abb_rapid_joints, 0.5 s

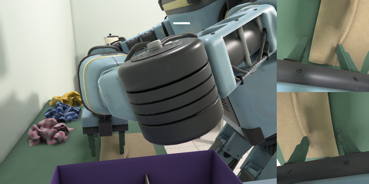R joints 92 16 -85 106 68 -85 -2, 397 26 826, 0 16 -99, 100 1 0, 64. L joints 101 45 -95 122 74 -73 -11, 399 137 826, 1 -17 -98, -100 -2 -1, 64. Torso joints 417. Base. Camera 371 716 1153, -10 -95 -28, -99 11 -4
T_ROB_R: MoveAbsJ [91.7,15.9,-85.0,106.3,67.8,-85.1,-2.2], vmax, fine, tool0;
T_ROB_R: g_MoveTo 64.4;
T_ROB_L: MoveAbsJ [100.6,44.7,-95.0,121.7,73.9,-72.6,-10.8], vmax, fine, tool0;
T_ROB_L: g_MoveTo 63.7;
Set_torso [416.6];
Set_base [0.0,0.0,0.0];

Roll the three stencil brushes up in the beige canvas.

T_ROB_R: MoveAbsJ [90.0,15.8,-87.7,104.2,65.5,-81.9,-3.1], vmax, fine, tool0;
T_ROB_R: g_MoveTo 59.4;
T_ROB_L: MoveAbsJ [97.5,43.9,-96.6,119.5,70.4,-70.2,-11.4], vmax, fine, tool0;
T_ROB_L: g_MoveTo 58.7;
Set_base [0.0,0.1,0.0];
